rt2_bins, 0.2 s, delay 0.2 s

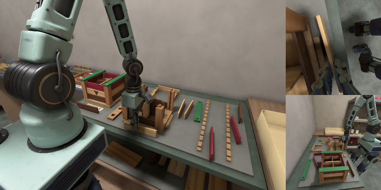R 310 -79 54, 0 0 -100, -100 -6 0, 7. Base. Camera -140 -348 496, 78 40 -48, 45 -90 -1

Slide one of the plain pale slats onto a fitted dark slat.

0 129 128 168 128 128 128 242 128 128 128
